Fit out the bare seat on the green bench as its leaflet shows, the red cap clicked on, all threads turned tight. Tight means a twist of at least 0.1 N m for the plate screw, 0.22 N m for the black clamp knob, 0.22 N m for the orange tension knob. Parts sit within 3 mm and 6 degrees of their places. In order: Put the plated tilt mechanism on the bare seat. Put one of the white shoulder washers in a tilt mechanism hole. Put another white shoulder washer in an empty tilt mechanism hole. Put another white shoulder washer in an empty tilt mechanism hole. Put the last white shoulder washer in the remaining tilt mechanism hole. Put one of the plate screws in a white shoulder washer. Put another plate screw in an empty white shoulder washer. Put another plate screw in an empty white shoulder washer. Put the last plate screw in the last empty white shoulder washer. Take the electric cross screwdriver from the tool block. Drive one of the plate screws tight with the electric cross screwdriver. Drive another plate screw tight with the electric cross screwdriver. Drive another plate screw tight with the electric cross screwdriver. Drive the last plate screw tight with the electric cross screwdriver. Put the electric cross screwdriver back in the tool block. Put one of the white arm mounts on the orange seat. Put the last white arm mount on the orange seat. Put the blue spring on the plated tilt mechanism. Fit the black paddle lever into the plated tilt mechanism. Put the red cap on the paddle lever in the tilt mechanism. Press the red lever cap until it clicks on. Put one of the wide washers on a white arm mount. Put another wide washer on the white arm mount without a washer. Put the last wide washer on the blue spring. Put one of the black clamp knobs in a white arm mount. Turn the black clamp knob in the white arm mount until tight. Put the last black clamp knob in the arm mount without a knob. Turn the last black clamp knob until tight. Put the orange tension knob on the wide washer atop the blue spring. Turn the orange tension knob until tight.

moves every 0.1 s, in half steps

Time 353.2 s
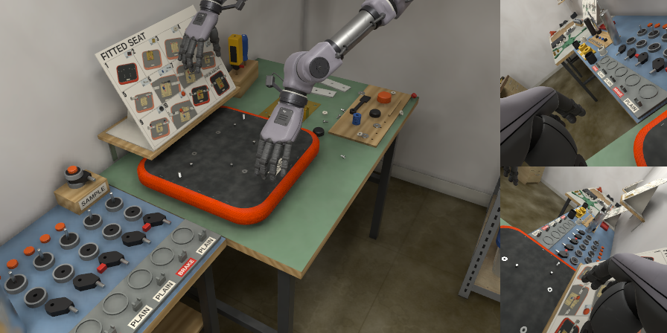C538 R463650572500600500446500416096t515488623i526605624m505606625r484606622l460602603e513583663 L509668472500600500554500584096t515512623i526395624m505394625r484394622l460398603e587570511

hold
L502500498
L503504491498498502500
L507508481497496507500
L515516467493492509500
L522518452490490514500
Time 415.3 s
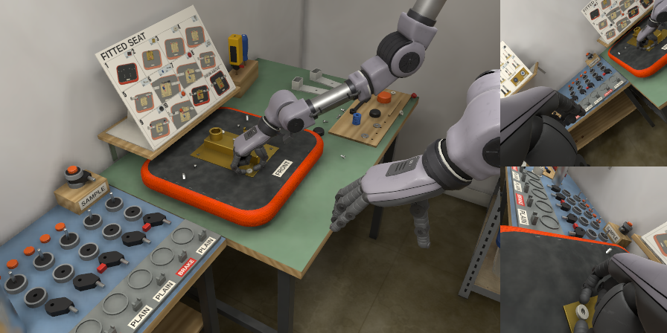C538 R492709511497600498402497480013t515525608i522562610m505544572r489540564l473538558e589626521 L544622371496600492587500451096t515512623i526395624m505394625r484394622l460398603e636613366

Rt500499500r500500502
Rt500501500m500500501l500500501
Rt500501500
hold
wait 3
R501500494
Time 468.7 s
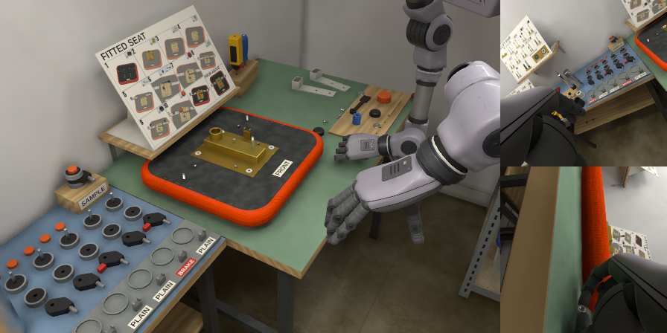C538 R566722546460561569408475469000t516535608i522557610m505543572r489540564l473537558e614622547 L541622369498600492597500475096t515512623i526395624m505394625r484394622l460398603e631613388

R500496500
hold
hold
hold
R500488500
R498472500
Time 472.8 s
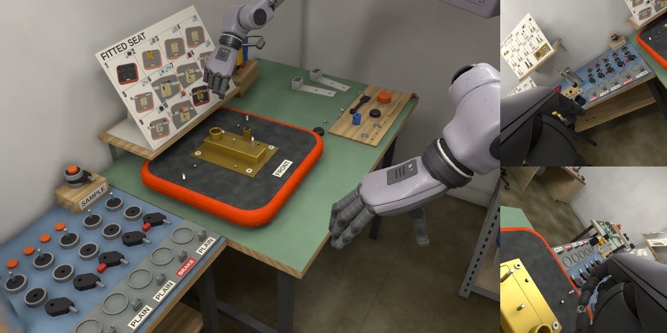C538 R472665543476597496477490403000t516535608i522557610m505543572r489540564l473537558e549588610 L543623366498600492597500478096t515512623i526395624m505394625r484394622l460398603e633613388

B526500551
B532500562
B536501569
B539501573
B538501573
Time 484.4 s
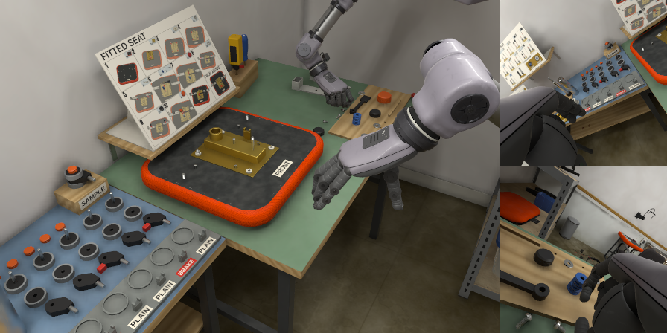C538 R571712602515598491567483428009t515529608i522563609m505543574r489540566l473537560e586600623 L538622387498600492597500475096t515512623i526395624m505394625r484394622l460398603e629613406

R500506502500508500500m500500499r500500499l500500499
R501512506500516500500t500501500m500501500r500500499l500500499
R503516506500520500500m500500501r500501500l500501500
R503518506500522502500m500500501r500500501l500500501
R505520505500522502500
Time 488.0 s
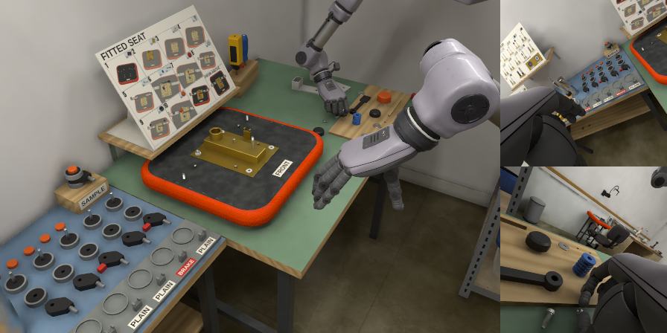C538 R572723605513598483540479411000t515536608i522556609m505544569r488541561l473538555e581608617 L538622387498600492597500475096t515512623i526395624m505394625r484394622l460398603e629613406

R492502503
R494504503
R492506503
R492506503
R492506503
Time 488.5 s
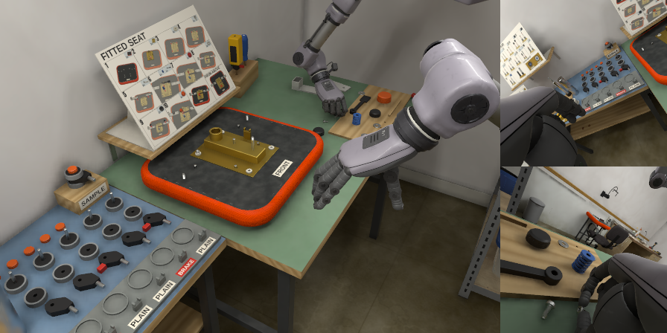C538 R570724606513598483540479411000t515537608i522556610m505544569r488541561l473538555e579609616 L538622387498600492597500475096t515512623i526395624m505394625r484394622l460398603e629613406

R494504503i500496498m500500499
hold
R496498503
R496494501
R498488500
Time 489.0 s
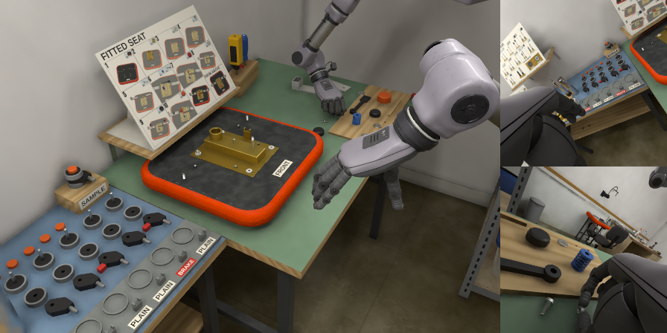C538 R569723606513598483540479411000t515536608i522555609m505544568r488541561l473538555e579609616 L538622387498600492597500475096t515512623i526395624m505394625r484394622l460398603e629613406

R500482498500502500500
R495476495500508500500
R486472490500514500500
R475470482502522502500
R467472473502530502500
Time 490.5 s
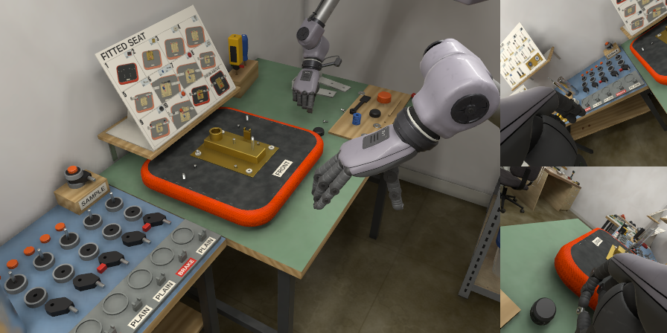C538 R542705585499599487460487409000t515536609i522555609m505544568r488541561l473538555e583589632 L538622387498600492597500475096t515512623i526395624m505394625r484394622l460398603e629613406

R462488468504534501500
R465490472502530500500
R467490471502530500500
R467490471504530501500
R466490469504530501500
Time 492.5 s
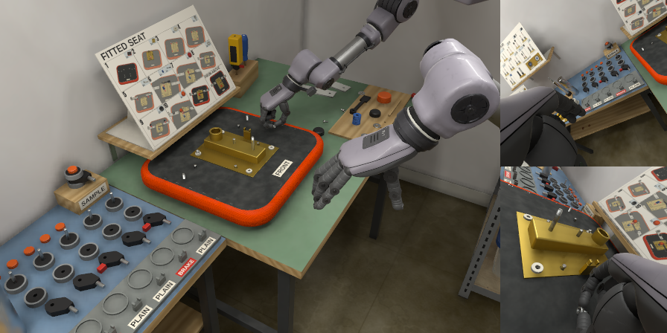C538 R512704561497600497403496476000t515536609i522555609m505544568r488541561l473538555e604618591 L538622387498600492597500475096t515512623i526395624m505394625r484394622l460398603e629613406

hold
R498510502
R498520502
R498522502502500500500
R500520502
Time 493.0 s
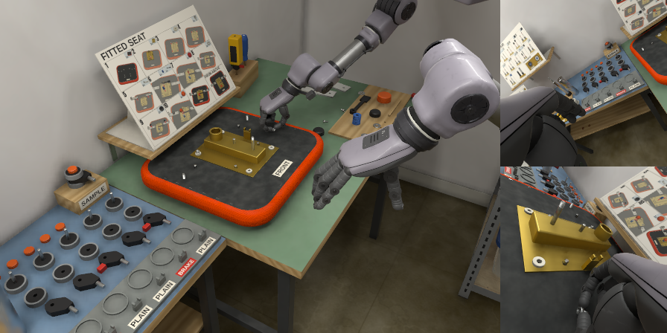C538 R511707562497600498403497476000t515536609i522555609m505544568r488541561l473538555e603619590 L538622387498600492597500475096t515512623i526395624m505394625r484394622l460398603e629613406

R500516500
R500510500
R500504500
hold
hold
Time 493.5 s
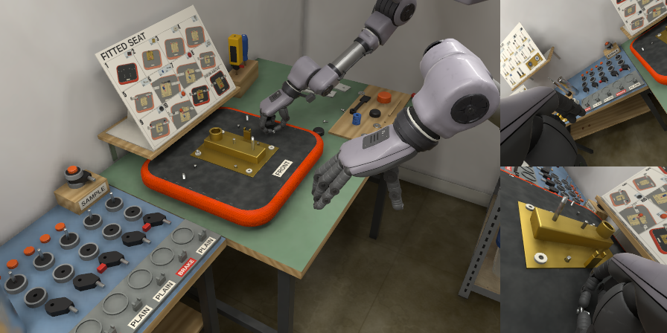C538 R511709562497600498403496476000t515536608i522555609m505544568r488541561l473538555e602620589 L538622387498600492597500475096t515512623i526395624m505394625r484394622l460398603e629613406

Rt501501500i500499500
Rt500500501i500499500
Rt500499500i500501500
hold
R500502500t500498500i500502500
Rt500498500i500502500
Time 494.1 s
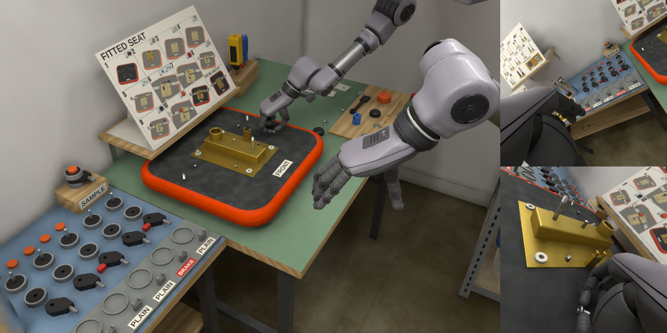C538 R511709562497600498403497476001t515534609i522557609m505544568r488541561l473538555e602620589 L538622387498600492597500475096t515512623i526395624m505394625r484394622l460398603e629613406

Rt500494500i501506500
Ri500507500m500500503r500499503l500499502
Rm500500505r500499504l500499503
Rm500500505r500499504l500499503
R500496500t501500500l500500502
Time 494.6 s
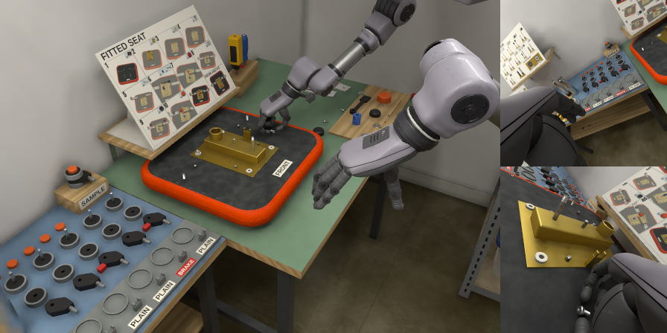C538 R511709562497600498403497476010t515529609i522564609m505543573r489540565l473537558e602620589 L538622387498600492597500475096t515512623i526395624m505394625r484394622l460398603e629613406

R500490500502500502500m500500502r500500502l500500502
R500486502507498505500
R498488502514498508500i500499500
R496490503520498511500
R497490505525498514500
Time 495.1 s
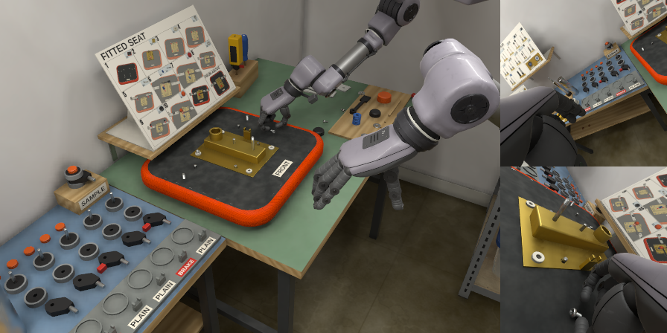C538 R511706563490599510404493474009t516529609i522563609m505543574r489540566l473537560e604620588 L538622387498600492597500475096t515512623i526395624m505394625r484394622l460398603e629613406

R497490505523498516500
R499490504523498514500
R498492502518498511500
R498494502512498508500
R498498502507498505500
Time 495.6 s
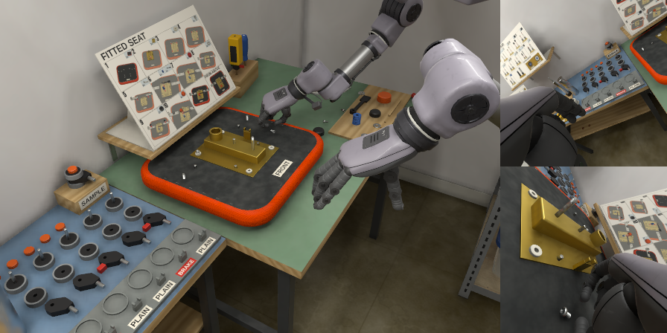C538 R510704564480594526405488471009t516529609i522563609m505543574r489540566l473537560e606619586 L538622387498600492597500475096t515512623i526395624m505394625r484394622l460398603e629613406

R498500502505500503500
hold
R500498500
hold
hold
hold
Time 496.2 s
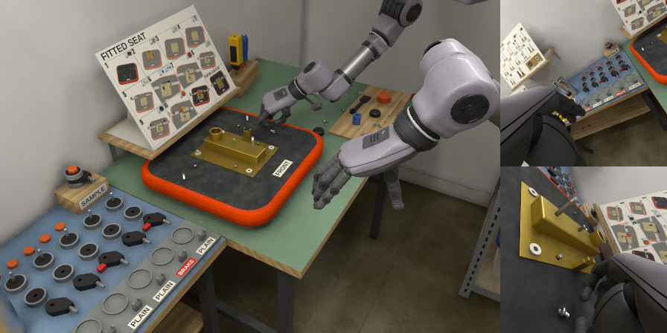C538 R510703564479594527405487471009t516529609i522563609m505543574r489540566l473537560e606620586 L538622387498600492597500475096t515512623i526395624m505394625r484394622l460398603e629613406

R502502498507498505500
R503504495516498509500t500502499i500498499m500500498r500500498l500500499
R505506495522500512500t500501500i500499501m500501500r500501500l500500499
R505508493525500516500i500499500m500500501r500501500
R503508493525498518500t500502500i500499500m500500499r500500499l500500499
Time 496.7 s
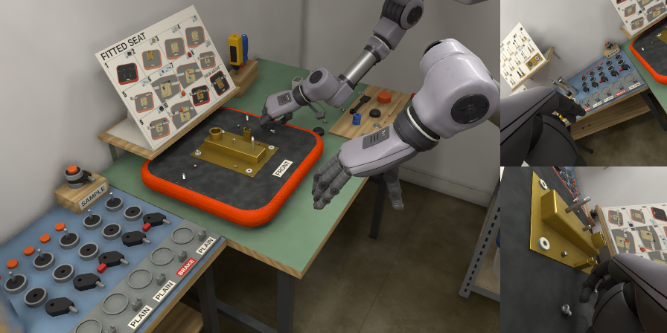C538 R510704564470586541407483468008t516530608i522562610m505544574r489541566l473537559e606621583 L538622387498600492597500475096t515512623i526395624m505394625r484394622l460398603e629613406

R503508493525498516500t500499500m500499500r500499500l500500501
R505508495525500516500t500502499i500498499m500500499r500500499l500500499
R505508493525500518500t500501500i500500501m500500501r500500501l500500501
R505508493523500516500t500501500
R503508493521500515500i500501501
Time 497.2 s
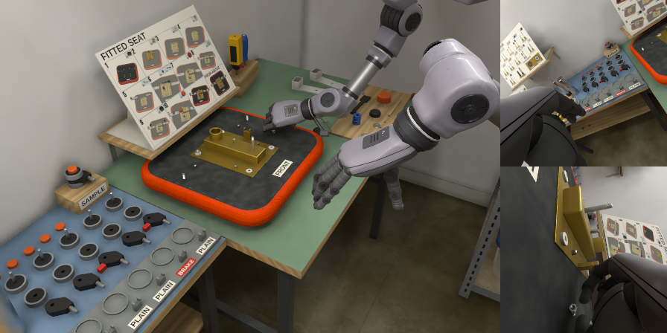C538 R511706563458569559410477463005t516532608i522561610m505543574r489540566l473537559e603624577 L538622387498600492597500475096t515512623i526395624m505394625r484394622l460398603e629613406

R502514498514500510500
R502520500507500505500
R500514500
R500506500502500500500
hold
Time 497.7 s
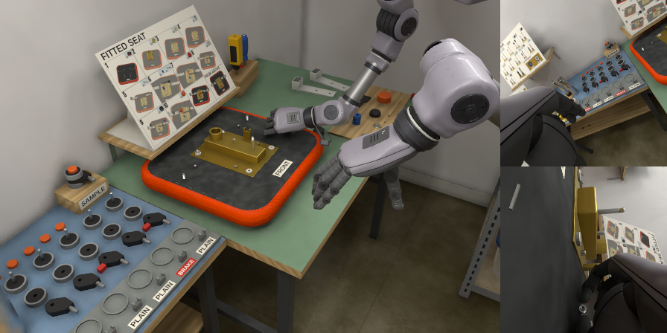C538 R511708563454561564411475461005t514532608i522561610m505544574r489540566l473537559e600625574 L538622387498600492597500475096t515512623i526395624m505394625r484394622l460398603e629613406

Rt502499501
Rt502501501i500498500
Rt501504501i499495500
hold
Rt501504500i499495500
Rt501503500i500495500
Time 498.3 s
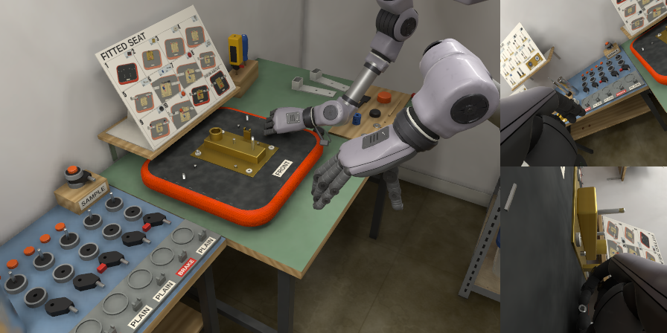C538 R511708562454561564411475461000t515536609i522558610m505544574r489540566l473537559e600625574 L538622387498600492597500475096t515512623i526395624m505394625r484394622l460398603e629613406

Rt501499500i500499500
Rt501499499i500499499m500500499r500500499l500500499
hold
Rt501500500m500500498
R504504501i500498500r500500499l500500499
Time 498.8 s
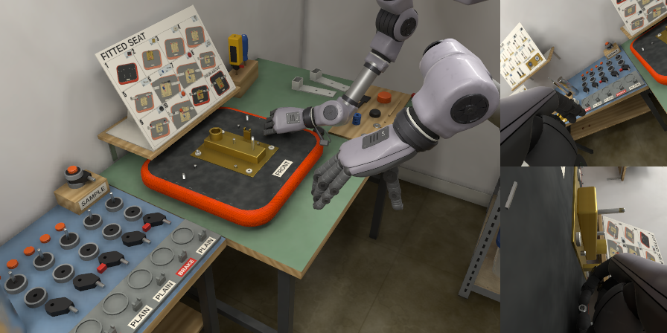C538 R511708562454561564411475461000t515535608i522558609m505544573r489540565l473537559e600625574 L538622387498600492597500475096t515512623i526395624m505394625r484394622l460398603e629613406

hold
hold
hold
R504502501
hold
R502500502
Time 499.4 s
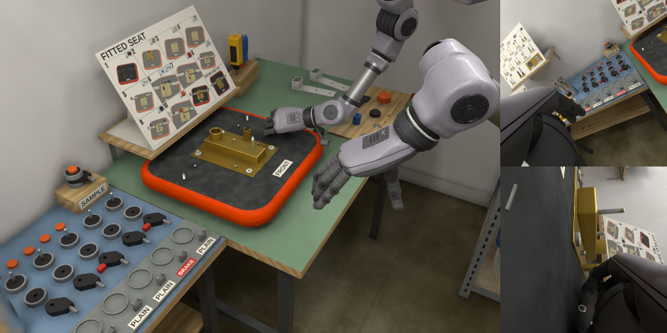C538 R511708562454561564411475461000t515535608i522558610m505544572r489540564l473537558e600625574 L538622387498600492597500475096t515512623i526395624m505394625r484394622l460398603e629613406

R502498502
R502496502
R500494500t500501499
hold
R500496500
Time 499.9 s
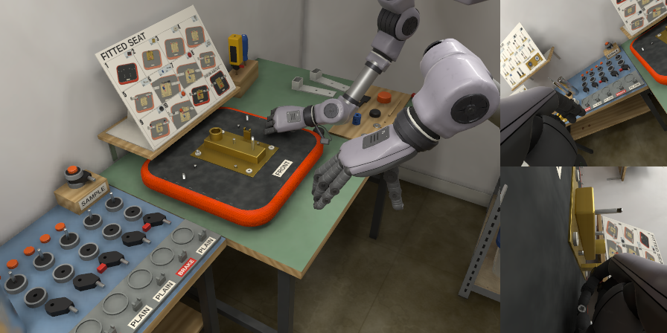C538 R511707563455562564411475461000t516535608i522557610m505544572r489540564l473537558e601625574 L538622387498600492597500475096t515512623i526395624m505394625r484394622l460398603e629613406

Rt500501500
hold
hold
R500488500
R498474500498498500500
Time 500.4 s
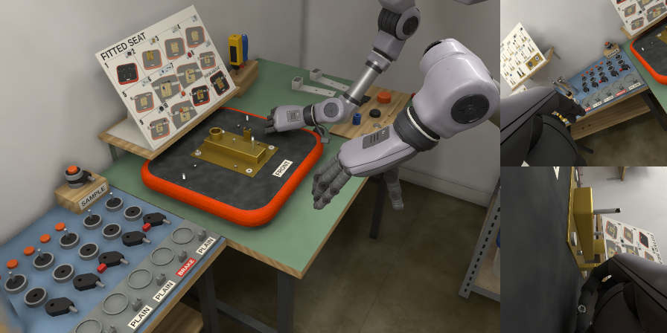C538 R511706563455562564411475461000t515535608i522557610m505544572r489540564l473537558e602625575 L538622387498600492597500475096t515512623i526395624m505394625r484394622l460398603e629613406

R492456501495494497500
R482440501493488493500
R470438501488478490500
R462448501483472487500
R459458499483468485500
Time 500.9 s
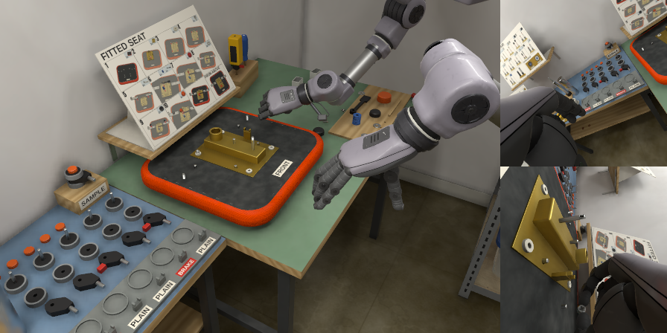C538 R505692562451571551416478450000t515535608i522557610m505544572r489540564l473537558e607619586 L538622387498600492597500475096t515512623i526395624m505394625r484394622l460398603e629613406

R462468494485470482500
R470478491487474484500
R474484490487478486500
R476484492490480488500
R479486494492482489500
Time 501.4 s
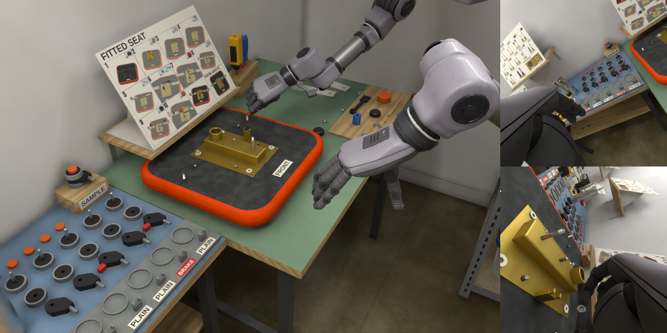C538 R497686560453583530427482434000t515535608i522557610m505544572r489540564l473537558e603618593 L538622387498600492597500475096t515512623i526395624m505394625r484394622l460398603e629613406

R482492491494484489500
R484494491494484489500
R484494489493482485500
R479494483491476481500
R478494477490472477500
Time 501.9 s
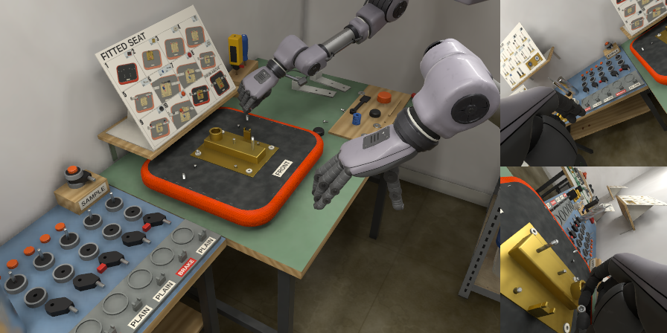C538 R492685556459590515438485423000t515535608i522557610m505544572r489540564l473537558e596619596 L538622387498600492597500475096t515512623i526395624m505394625r484394622l460398603e629613406

R479494475492472475500
R479494471492470475500
R480496469492470475500
R482498469493472473500
R486502466495474472500
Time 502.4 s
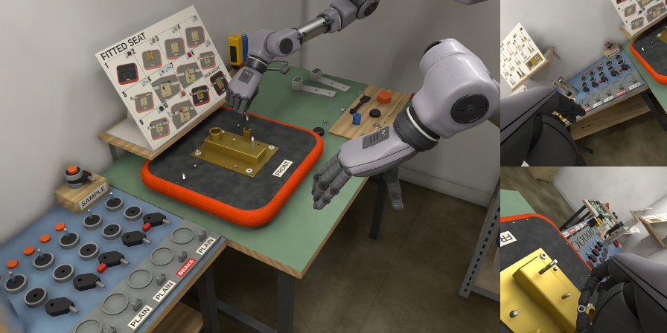C538 R487684548478598500458491410000t515535608i522557610m505544572r489540564l473537558e577619603 L538622387498600492597500475096t515512623i526395624m505394625r484394622l460398603e629613406

R486504464497472472500
R489506459497472472500
R491506457498474474500
R494510454500474474500
R496512452501474473500
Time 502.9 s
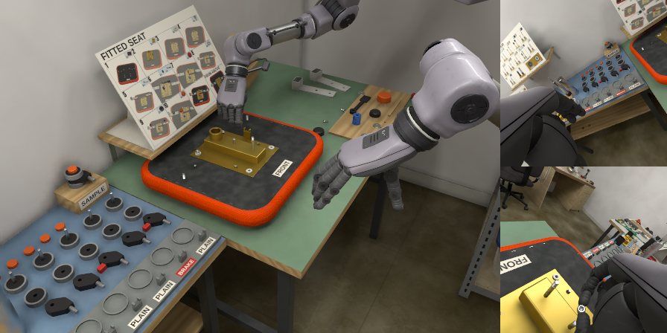C538 R486686537503600496481496402000t515535608i522557610m505544572r489540564l473537558e560624592 L538622387498600491597500475096t515512623i526395624m505394625r484394622l460398603e629613406

R497514448503474473500
R501516445505474473500
R504520442506474475500
R506524440506476475500
R510530439508476476500
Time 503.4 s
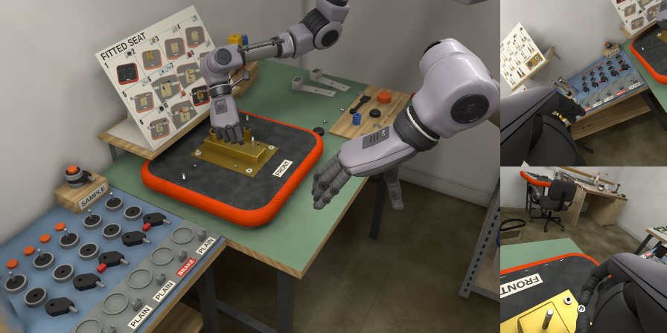C538 R487691522527596503505501400000t515535608i522557610m505544572r489540564l473537558e545627567 L538622387498600491597500475096t515512623i526395624m505394625r484394622l460398603e629613406

R510538441508478478500
R509546446509480482500
R507544460506486489500
R504534479503492493500
R503524495
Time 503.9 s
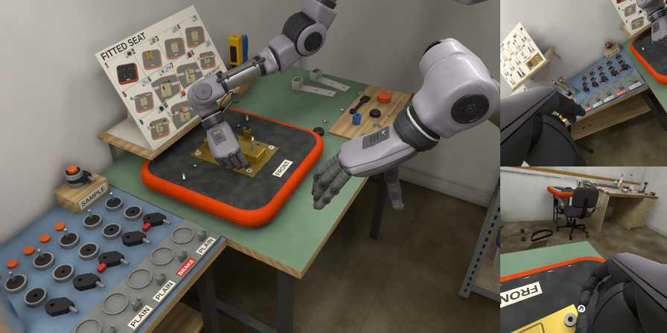C538 R490701510540591513521505402000t515535608i522557610m505544572r489540564l473537558e531621546 L538622386498600491597500475096t515512623i526395624m505394625r484394622l460398603e629613406

R502514498502500500500
R502508498
R500504500
hold
hold
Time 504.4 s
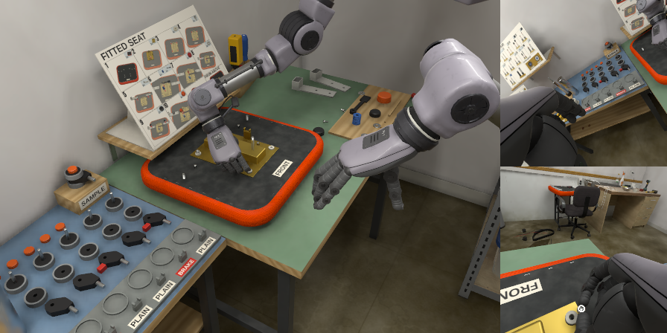C538 R490703510540591514521506402000t515535608i522557610m505544572r489540564l473537558e529620544 L538622387498600492597500475096t515512623i526395624m505394625r484394622l460398603e629613406

hold
R511506504
R517512507
R515516505
R504514501
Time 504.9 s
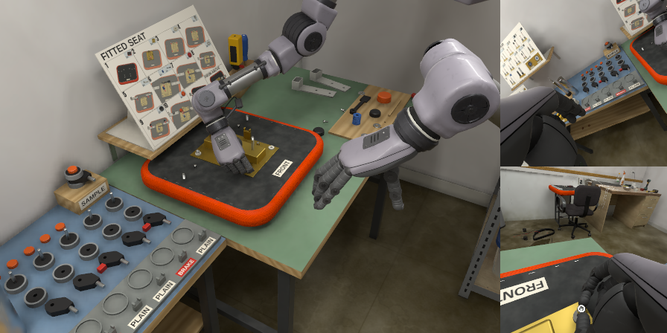C538 R492705511540591514521506402000t515535608i522557610m505544572r489540564l473537558e531621545 L538622387498600492597500475096t515512623i526395624m505394625r484394622l460398603e629613406

R500512498
R500512498
R500508498
hold
hold
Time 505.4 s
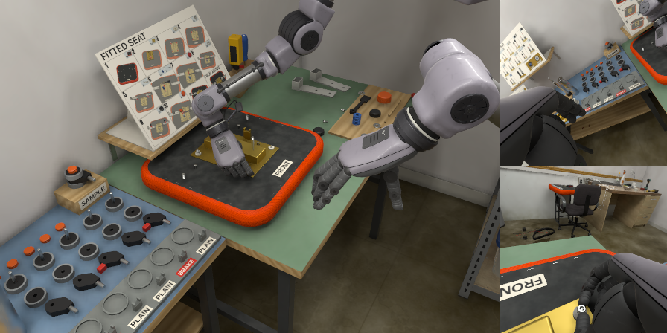C538 R492708511540591514521506402000t516535608i522557610m505544572r489540564l473537558e529619544 L538622387498600492597500475096t515512623i526395624m505394625r484394622l460398603e629613406

hold
Rt499500500
Rt500499500i500501500
hold
Rt500498500i500501500
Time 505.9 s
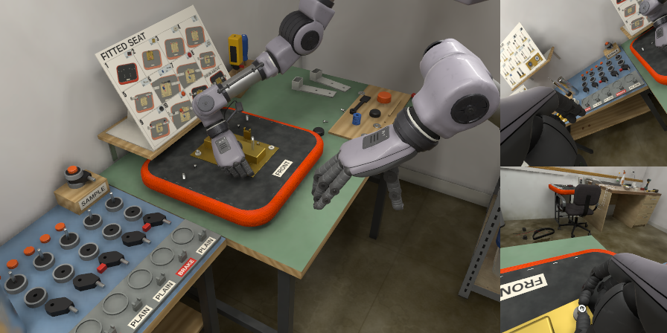C538 R492708511540591514521506402001t516535608i522558610m505544572r489540564l473537558e529619544 L538622387498600492597500475096t515512623i526395624m505394625r484394622l460398603e629613406

Ri500502500
Rt500496501i500503500
Rt500495501i500504500
Rt500495501
Rt500498500m500500501r500500501l500500501
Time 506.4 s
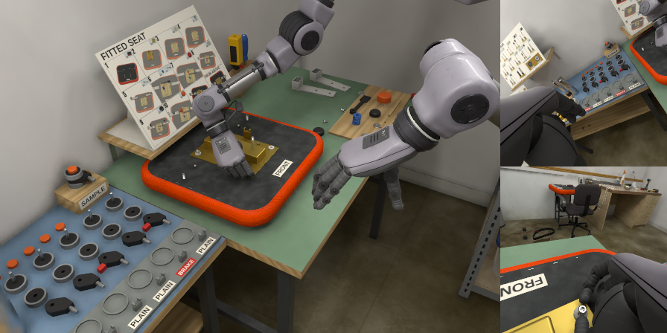C538 R492708511540591514521506402008t516530608i522562610m505544572r489540564l473537558e529619544 L538622387498600492597500475096t515512623i526395624m505394625r484394622l460398603e629613406

Rt500501500
Rm500500502
Rr500500501l500500501
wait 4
R500500498
hold
hold
hold
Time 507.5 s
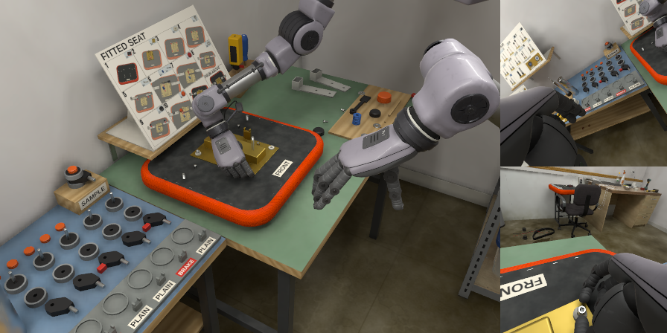C538 R492708510540591514521506402007t516531608i522562610m505544574r489540566l473537559e529619543 L538622387498600492597500475096t515512623i526395624m505394625r484394622l460398603e629613406

R498478502
R495456507500504500500
R486450523498516502500
R474450537498528502500
R469458546498536502500
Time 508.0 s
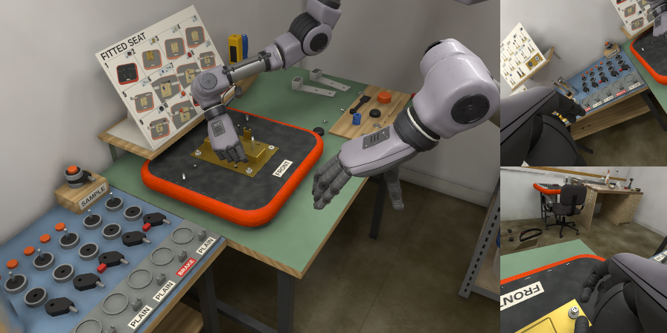C538 R488697516540592508507505400007t516531608i522562610m505544574r489540566l473537559e536624553 L538622387498600492597500475096t515512623i526395624m505394625r484394622l460398603e629613406

R470468548498538502500
R476478547499540504500
R476482547499540504500
R480486546499538504500
R482488546499538504500
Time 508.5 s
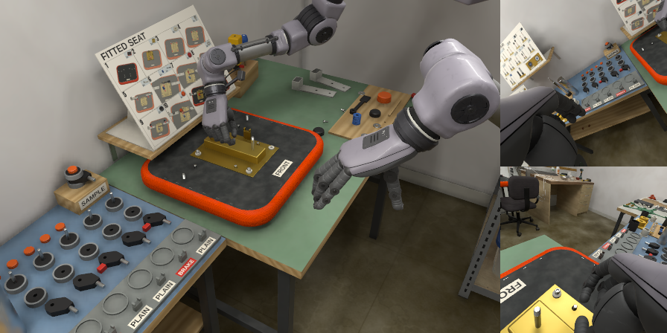C538 R481691528536593493471505404007t516531608i522562610m505544574r489540566l473537559e543626573 L538622387498600492597500475096t515512623i526395624m505394625r484394622l460398603e629613406

R485492545501538506500
R487494545501538506500
R489494544501538504500
R493494544501538504500
R497496541501540506500
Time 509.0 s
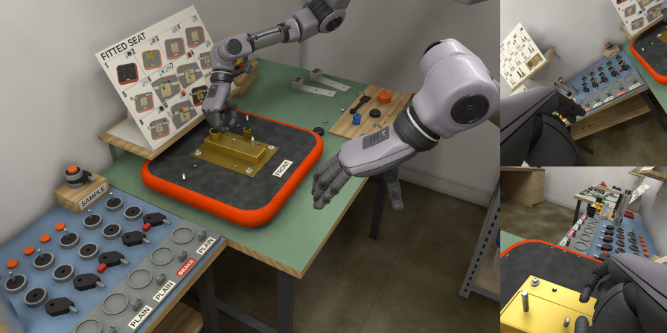C538 R478689539528595483439504421007t516531608i522562610m505544574r489540566l473537559e552623590 L538622387498600492597500475096t515512623i526395624m505394625r484394622l460398603e629613406

R501498538503538506500
R503498540503538504500
R503498538503538504500
R507500539503538506500
R510502537503538506500
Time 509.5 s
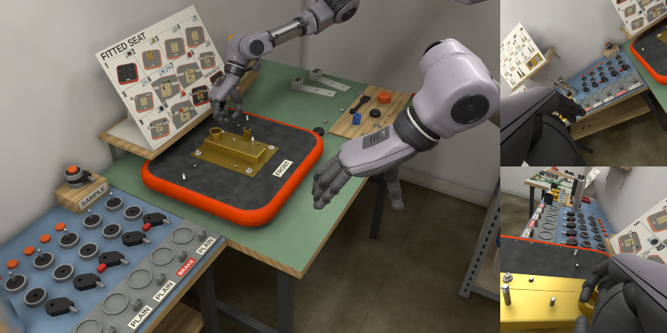C538 R479689549517596477415502447007t516531608i522562610m505544574r489540566l473537559e563620600 L538622387498600492597500475096t515512623i526395624m505394625r484394622l460398603e629613406

R514502536505538503500
R516502536505538503500
R518502535505538503500
R520502535504538501500
R522504535504538501500
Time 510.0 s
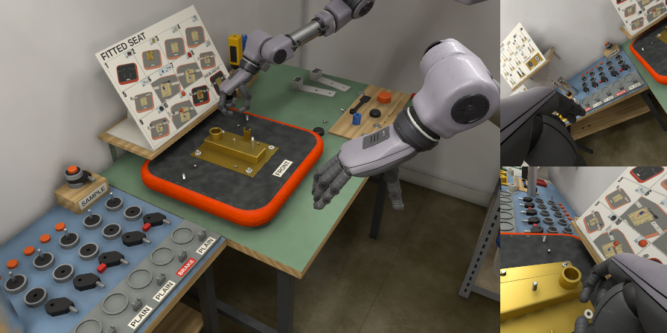C538 R483689559507597477402502481007t516531608i522562610m505544574r489540566l473537559e576619604 L538622387498600492597500475096t515512623i526395624m505394625r484394622l460398603e629613406

R526504534505538503500
R528506532505538503500
R532506531504540501500
R534506533506540499500
R536506532506538501500
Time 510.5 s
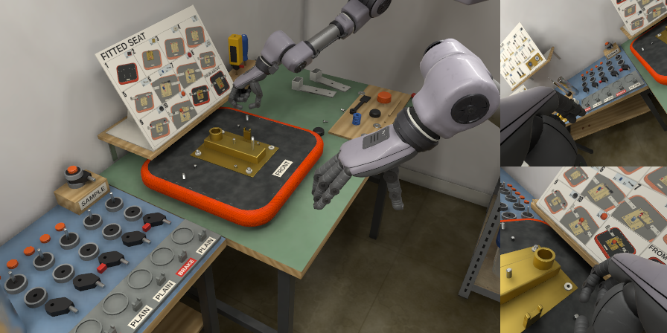C538 R491690568498598481401501516007t516531608i522562610m505544574r489540566l473537559e588618603 L538622387498600492597500475096t515512623i526395624m505394625r484394622l460398603e629613406

R538508530506538501500
R542510529506540499500
R544508529504540499500
R546508529504538499500
R550510530506538499500
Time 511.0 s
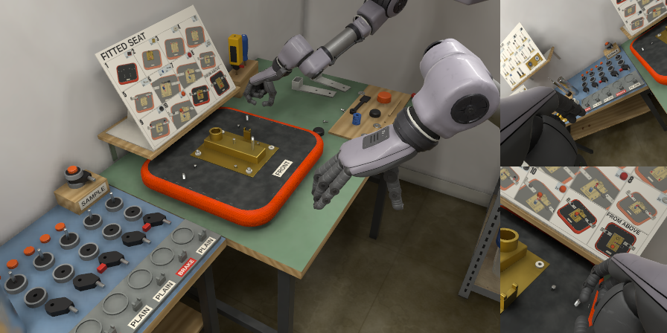C538 R503692576492599487414500550007t516531608i522562610m505544574r489540566l473537559e599617599 L538622387498600492597500475096t515512623i526395624m505394625r484394622l460398603e629613406

R551510528506538497500
R553510527506538497500
R556512529506538497500
R559514526504538497500
R563514526504538497500
